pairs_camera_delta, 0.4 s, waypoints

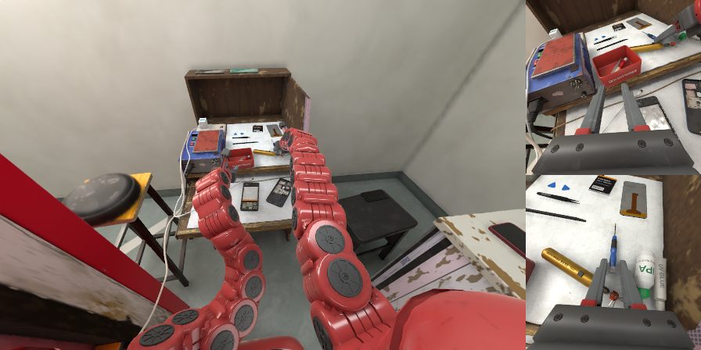R 79 -136 915, -18 2 98, 97 -17 18, 22. L -127 -31 719, 5 -25 97, 99 17 -1, 30. Camera 588, 0 -74 -68

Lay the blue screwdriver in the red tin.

R: position x=-1 y=-2 z=+3 rotation rx=+1.4 ry=-0.4 rz=+0.4 | L: position x=+0 y=+0 z=+0
